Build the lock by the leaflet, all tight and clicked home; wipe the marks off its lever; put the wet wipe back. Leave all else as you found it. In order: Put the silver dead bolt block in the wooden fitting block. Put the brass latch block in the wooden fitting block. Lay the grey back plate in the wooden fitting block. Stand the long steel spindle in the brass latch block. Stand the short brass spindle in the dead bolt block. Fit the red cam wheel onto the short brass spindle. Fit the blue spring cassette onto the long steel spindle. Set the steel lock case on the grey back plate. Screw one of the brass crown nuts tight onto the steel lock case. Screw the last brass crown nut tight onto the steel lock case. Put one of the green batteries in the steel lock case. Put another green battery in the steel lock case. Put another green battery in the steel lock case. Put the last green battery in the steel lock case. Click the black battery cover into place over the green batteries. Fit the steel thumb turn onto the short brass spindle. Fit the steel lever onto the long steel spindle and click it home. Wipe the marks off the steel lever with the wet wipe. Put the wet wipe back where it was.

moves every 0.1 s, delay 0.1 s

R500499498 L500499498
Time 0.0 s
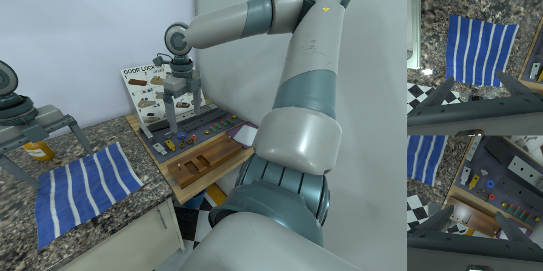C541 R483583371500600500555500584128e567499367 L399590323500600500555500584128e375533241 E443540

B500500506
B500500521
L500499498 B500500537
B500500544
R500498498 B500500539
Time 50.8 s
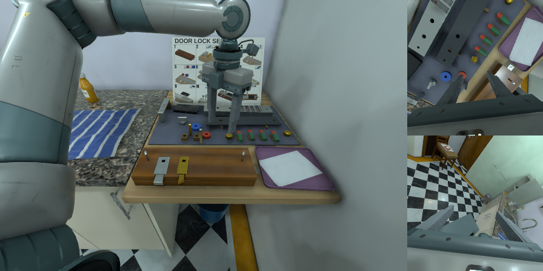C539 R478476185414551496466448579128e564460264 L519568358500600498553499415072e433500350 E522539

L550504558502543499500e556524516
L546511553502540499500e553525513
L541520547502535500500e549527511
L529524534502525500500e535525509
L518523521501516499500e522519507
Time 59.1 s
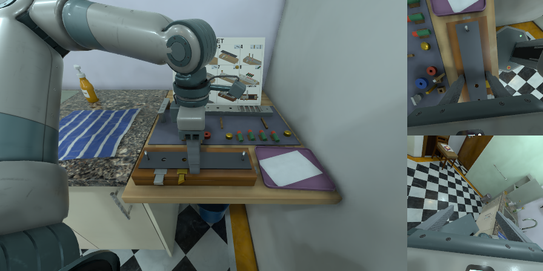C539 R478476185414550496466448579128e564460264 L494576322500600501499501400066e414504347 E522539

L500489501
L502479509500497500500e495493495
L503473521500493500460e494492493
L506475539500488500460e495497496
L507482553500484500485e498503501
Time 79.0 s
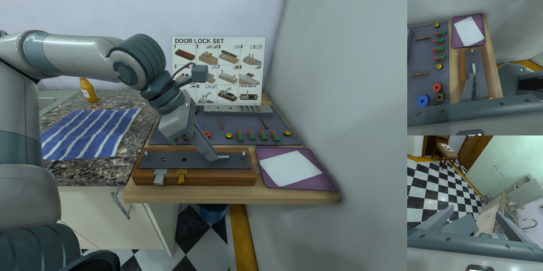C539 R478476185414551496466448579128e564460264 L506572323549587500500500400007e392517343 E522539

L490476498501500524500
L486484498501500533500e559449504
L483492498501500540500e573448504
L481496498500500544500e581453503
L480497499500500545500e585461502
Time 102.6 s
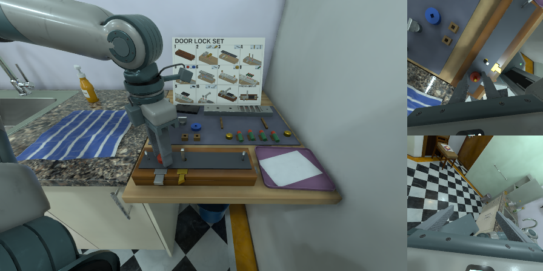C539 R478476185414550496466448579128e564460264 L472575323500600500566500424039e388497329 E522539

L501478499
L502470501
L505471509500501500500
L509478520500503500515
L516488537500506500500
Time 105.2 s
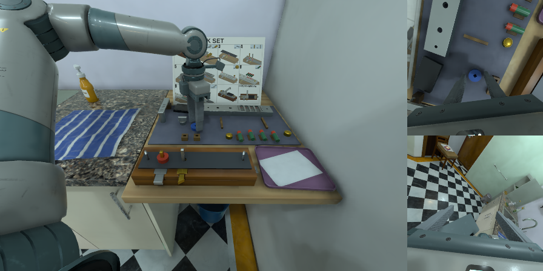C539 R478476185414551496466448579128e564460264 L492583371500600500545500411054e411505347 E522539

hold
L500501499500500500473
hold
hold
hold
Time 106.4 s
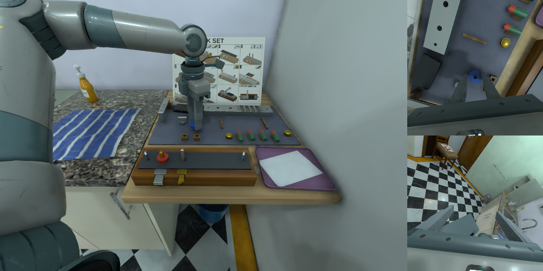C539 R478476184414550496466448579128e564460264 L491574364500600500553500415038e409500343 E522539

L492458429500471500500e485465468
L491471424499469500500e486468468
L491485424499468500500e489471470
L491493427498469500500e491474472
L493498439498474500500e495478476
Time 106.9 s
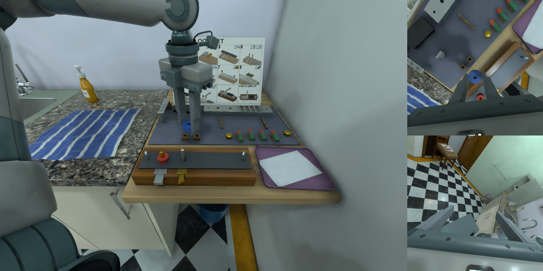C539 R478476185414550496466448579128e564460264 L488563338500600501582500442038e403486330 E522539

L494500453498480500500
L497501471499488500500
L499501485
L500501494
L500501498
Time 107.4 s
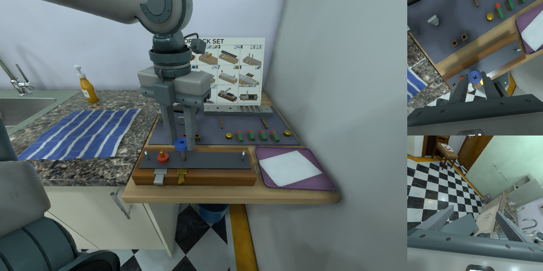C539 R478476185414550496466448579128e564460264 L486563323500600500592500462038e402481325 E522539

hold
hold
L501500498
hold
hold
hold
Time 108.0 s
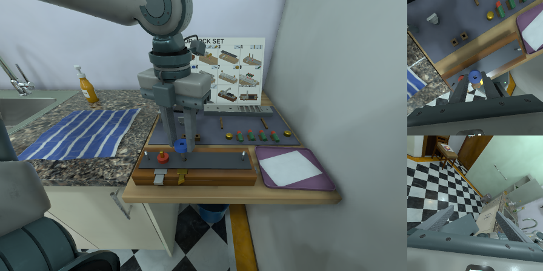C539 R478476185414550496466448579128e564460264 L486564322500600500592500462038e402481325 E522539

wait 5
L500499499
L500501499
L499503499500500501500
L500505498
L500505498
L501506498
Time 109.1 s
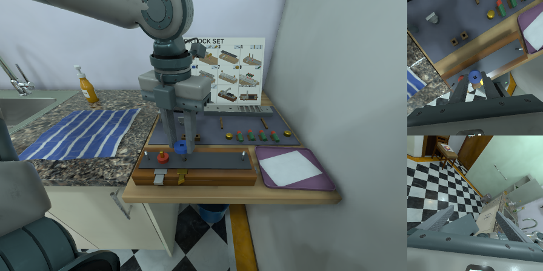C539 R478476185414550496466448579128e564460264 L486565322500600500592500462038e403482325 E522539

L500506499
L500506499
L500506499
L500506499
L501507499
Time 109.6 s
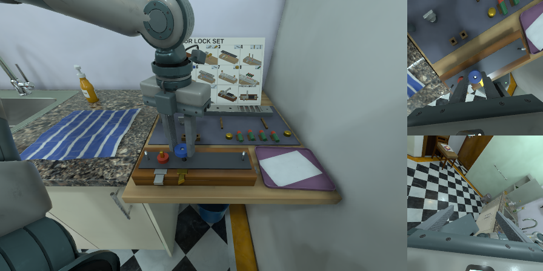C539 R478476185414550496466448579128e564460264 L485569323500600500592500462038e403483327 E522539

L501507498
L501506498
L500506498
L500506499
L500506499
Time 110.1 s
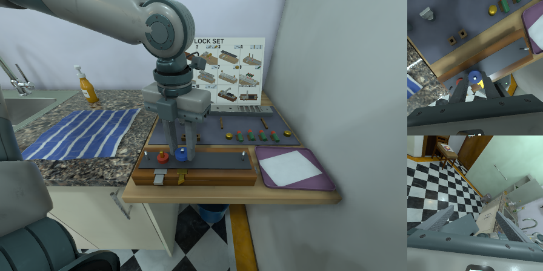C539 R478476185414550496466448579128e564460264 L486572322500600500592500462038e404484328 E522539

L501506499
L501506499
L501506499
L500507499
L500506499
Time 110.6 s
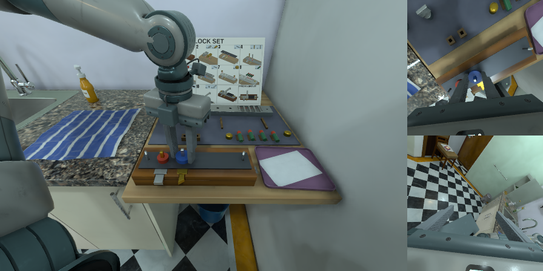C539 R478476185414550496466448579128e564460264 L486574322499600500592500462038e405484329 E522539

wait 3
L501501499
L501500499
hold
L501499499500500500510
hold
hold
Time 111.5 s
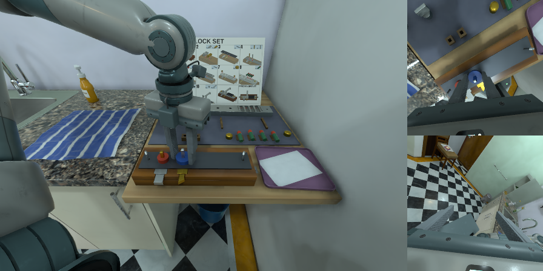C539 R478476185414550496466448579128e564460264 L486575322500600500592500462048e405485329 E522539

L501499498
L501498498
L501495498
L501489499e498496495
L500478499e495493491
L500470499e494492488
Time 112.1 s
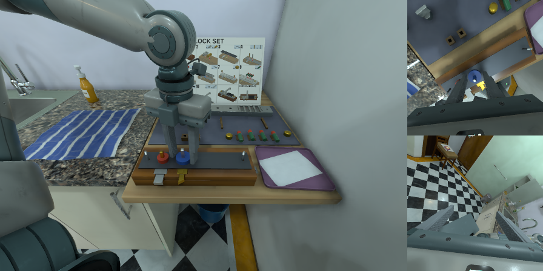C539 R478476185414550496466448579128e564460264 L486571322500600500592500462048e404484328 E522539

L501471499500501500500e495493490
L502478501
L507488509500505500500
L514495520500509500524
L524499535500516500500
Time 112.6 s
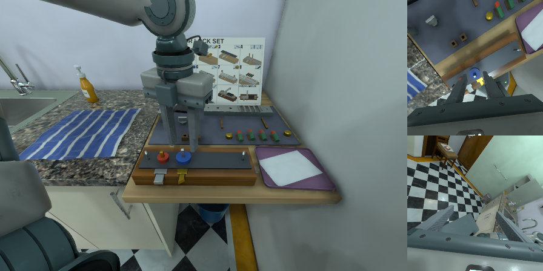C539 R478476185414551496466448579128e564460264 L488564325500600500591500457066e404482327 E522539

L532499548500522500500e531512528
L538500558500526500500e537514531
L541500562501528500500e541516531
L542500564501529500500e543519530
L542499564501530500500e545520528
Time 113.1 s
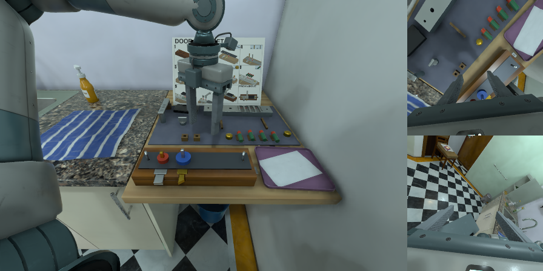C539 R478476185414551496466448579128e564460264 L504564351499600499567499425072e419488339 E522539

L542499565501530500500e547521527
L542500564501530499500e549522525
L542500565501529499500e552522522
L542501564502529499500e555524520
L542505564502529499500e559527518
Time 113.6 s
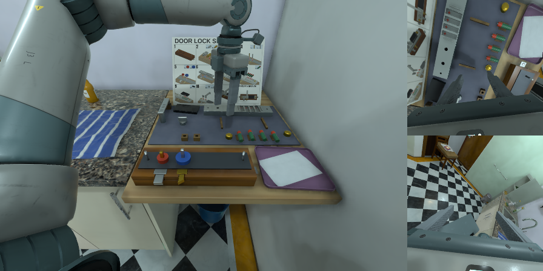C539 R478476184414551496466448579128e564460264 L522564378500600498530499405072e440498349 E522539

L542511563502529499500e562531516
L537521557502526500500e558533513
L531527547502522500500e551533511
L521528532502514500500e533527507
L512522518502508499500
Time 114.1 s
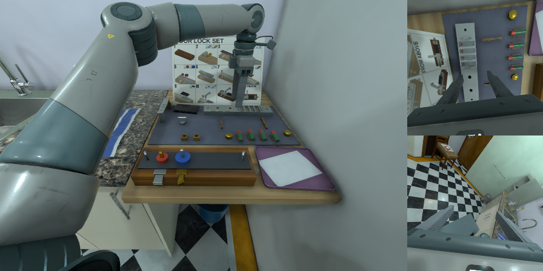C539 R478476184414550496466448579128e563460263 L535574398499600499498499400072e462510354 E522539

L505513507
L501505502
hold
L500500500500500500500
hold
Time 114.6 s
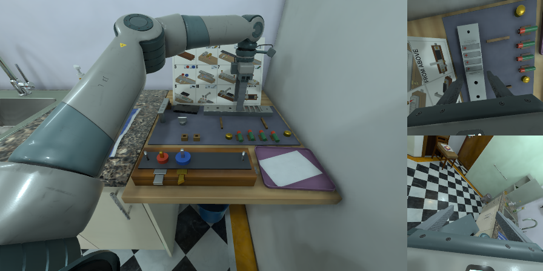C539 R478476184414550496466448579128e564460264 L536576400500600500496500400072e463513355 E522539

L500499499
hold
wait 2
L500502499
L500506499501501500500
L500513499
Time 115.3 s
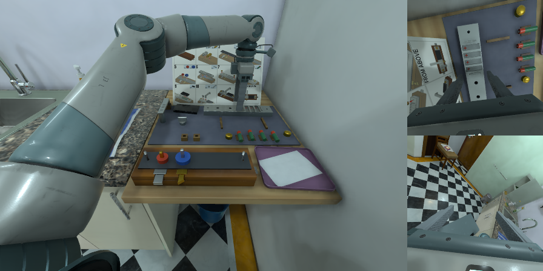C539 R478476184414550496466448579128e563460264 L536577400500600500496500400072e463513355 E522539

L500518499
L500518499
L500513498
L500506499
L500502499500500500473
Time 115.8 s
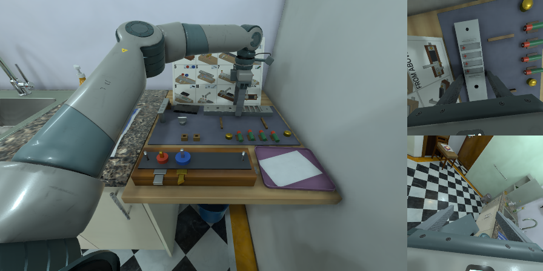C539 R478476184414550496466448579128e563460263 L536583400500600500495500400072e462516357 E522539

hold
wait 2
L500498498
L499496497
L497490494
L492476485e492484496
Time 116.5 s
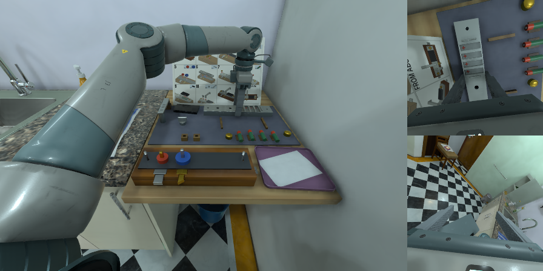C539 R478476184414550496466448579128e563460263 L535583399500600500495500400058e461516356 E522539

L487461474e482473492
L479449461e470464488
L473447450500499500500e462464486
L470456444e457469486
L469469441e456475487
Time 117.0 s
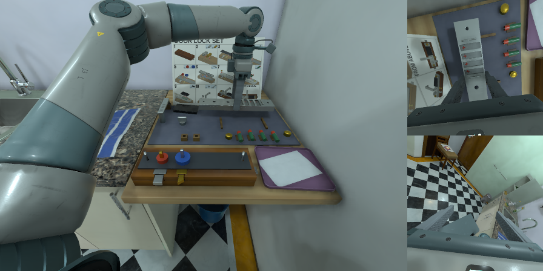C539 R478476184414550496466448579128e563460263 L527565384500600501496501400058e448502352 E522539

L469483441e457482489
L468492441499499500500e458486489
L468496441e460489489
L468498440e462490488
L468498440499499500500e465491487
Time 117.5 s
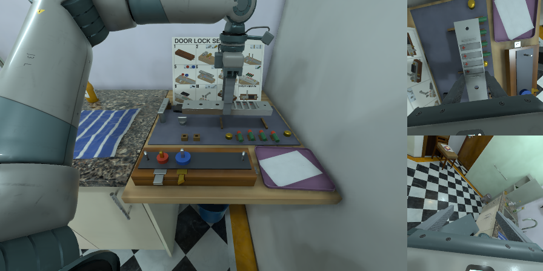C539 R478476184414550496466448579128e564460264 L515562363500600501497501400058e430496347 E522539

L469498440e467491487
L469498441e469491486
L469498441e470491485
L469498442499499500500e472493485
L470498444e475492484
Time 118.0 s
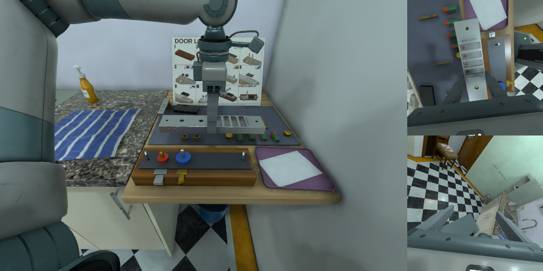C539 R478476184414550496466448579128e564460264 L502562339500600501498501400058e416492340 E522539

L475498453e480493486
L482498463
L489499477
L495500488
L499500495
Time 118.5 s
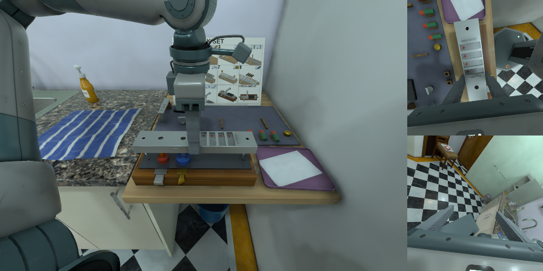C539 R478476185414550496466448579128e564460264 L493562323500600501499501400058e410489336 E522539

L501500497
L501499498
hold
hold
hold
hold
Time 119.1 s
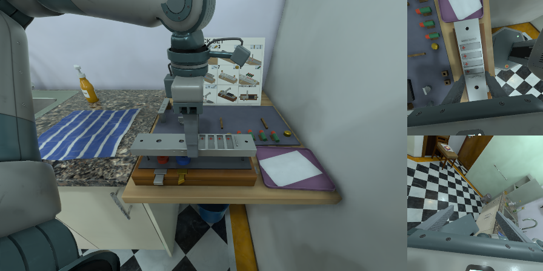C539 R478476185414550496466448579128e564460264 L493563322500600500499500400058e410490336 E522539

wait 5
L501499499
L501501498500499500500
L501503498
L500504498
L500505499
L500505499
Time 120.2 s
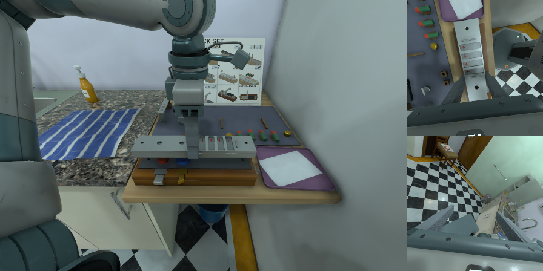C539 R478476185414550496466448579128e564460264 L493565322500600500500500400058e410490337 E522539

L500505499
L500505499
L500505498
L501505498
L501505498
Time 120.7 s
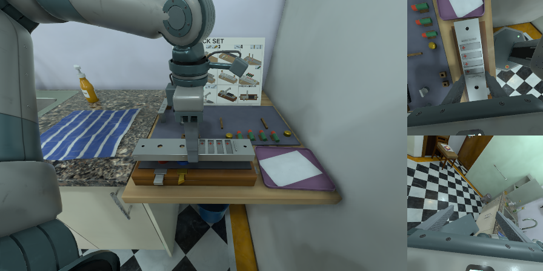C539 R478476185414550496466448579128e564460264 L493567322500600500500500400058e411491338 E522539

L501505499
L501504499
L500504499
L500504498
L500505498
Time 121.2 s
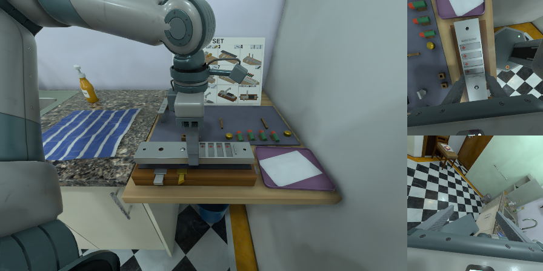C539 R478476185414550496466448579128e564460264 L493570322500600500500500400058e411492339 E522539

L500505499
L501505499
L501505499e501501501
L501505499e501501501
L501505498e501501501
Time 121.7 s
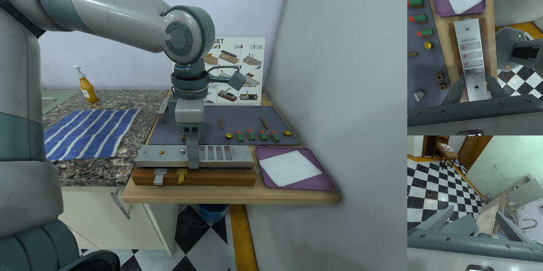C539 R478476185414550496466448579128e564460264 L493573322500600500500500400058e412493340 E522539

L500504498e501502502
L500503498e501502502
Le501502502
hold
L500498499
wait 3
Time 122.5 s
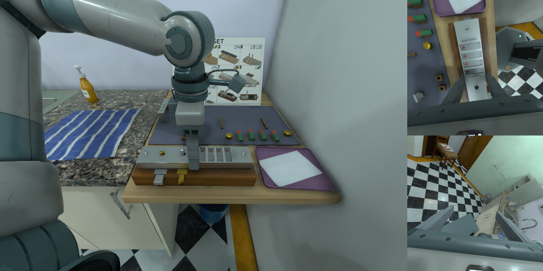C539 R478476185414550496466448579128e564460264 L493574322500600500500500400058e412494340 E522539

hold
hold
L500499498500500500510
L500499498500500500509
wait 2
L500499499
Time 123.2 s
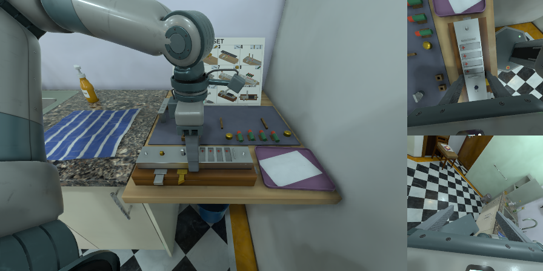C539 R478476185414550496466448579128e564460264 L493574322500600500500500400067e412494340 E522539

L500494499
L500489499
L501482499
L502480500
L505484504500498500500
L510491511500495501500
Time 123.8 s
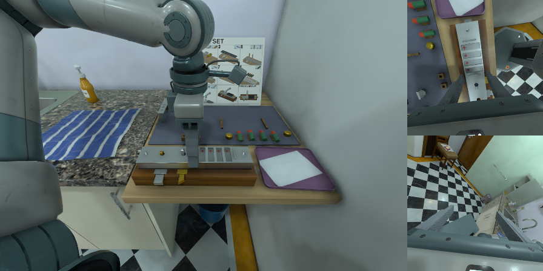C539 R478476185414550496466448579128e564460264 L493568323500600500500500400067e411492339 E522539

L521497525500489501500e519497506
L532499538500483500472e529497509
L542500548500479500500e537498511
L547502554500476500500e543500512
L548508556501475500500e547504514
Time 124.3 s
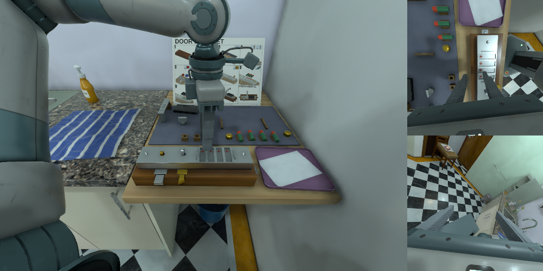C539 R478476185414551496466448579128e564460264 L506567338499600499523499403039e423491342 E522539

L546515555501476500500e546507515
L538523545501480499500e540511514
L529527534501485499500
L517523520
L508515509
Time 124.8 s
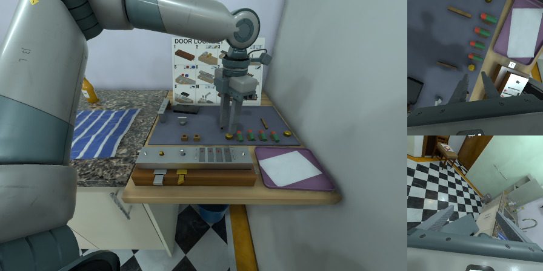C539 R478476185414550496466448579128e564460264 L520575355499600498547499412039e438495347 E522539

L503507502501498500500
L501502499501499500500
L500500499
hold
hold
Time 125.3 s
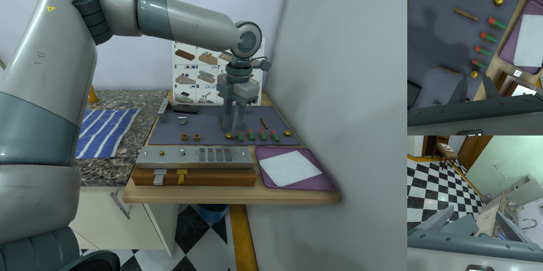C539 R478476184414550496466448579128e564460264 L522578357499600499550500413039e439496348 E522539

L500500499
L500502499
L500506499501500499500
L500511500
L500514500
L499511500
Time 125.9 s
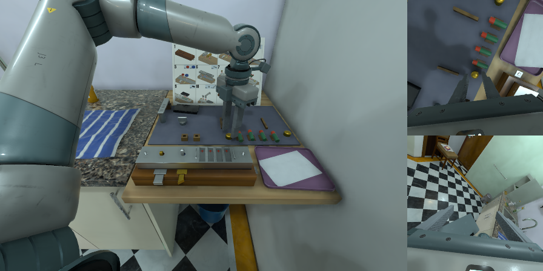C539 R478476184414550496466448579128e564460264 L522581357500600500550500413039e439497349 E522539

L500506499500500500473
hold
hold
hold
hold
